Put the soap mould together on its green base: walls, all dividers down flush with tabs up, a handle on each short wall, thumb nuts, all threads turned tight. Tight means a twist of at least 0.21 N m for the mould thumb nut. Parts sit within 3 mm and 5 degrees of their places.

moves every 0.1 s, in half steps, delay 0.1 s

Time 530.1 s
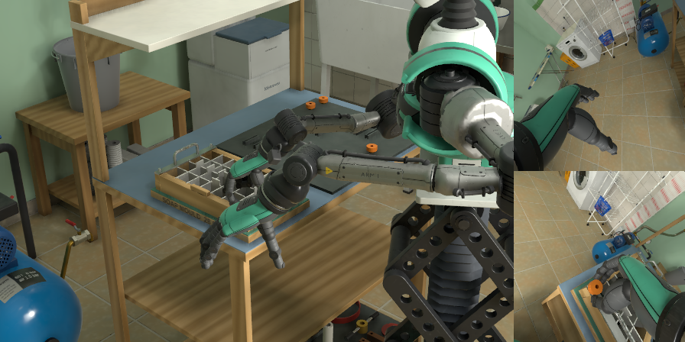C527 R484732658501600500402501520030t512524624i524568625m506569625r491540562l479539556e572698707 L485686535499600500598501478096t515512623i521394624m504394625r487393622l472396602e589633502

Ri500496500
Rt501501500i500495500m500495500
Rt501504499i500498500m500499500
Rt501509498i499496499m500498499r500501499l501500499
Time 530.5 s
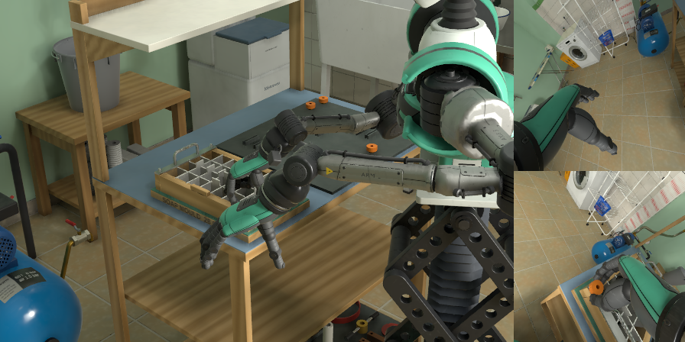C527 R484731657501600502402501520025t514525625i524565626m506566626r490540566l478539559e572698707 L485686535499600500598501478096t515512623i521394624m504394625r487393622l472396602e589633502

Rt502514497i499495498m500496498r500500497l501500497
Rt502515496i499494498
Rm500496498r500500497l501500497
Rr500500497
Rl501501498
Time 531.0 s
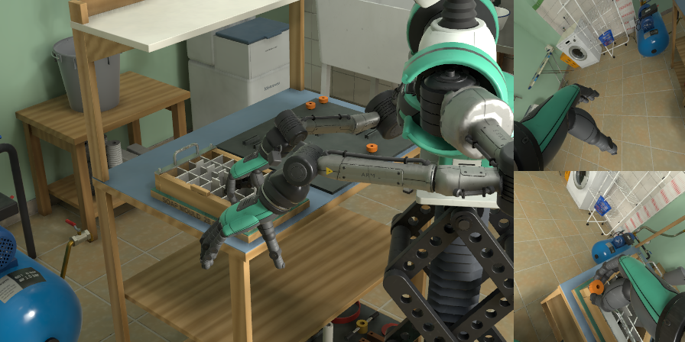C527 R484732657501600502402501520023t514527624i524564625m506565625r490540562l479539556e572698707 L485686535499600500598501478096t515512623i521394624m504394625r487393622l472396602e589633502

Rr500500497l500500498
hold
Rr500501497l500500498
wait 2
R499498501500506500500t502522493i498490497m500491497r500502499l500501499
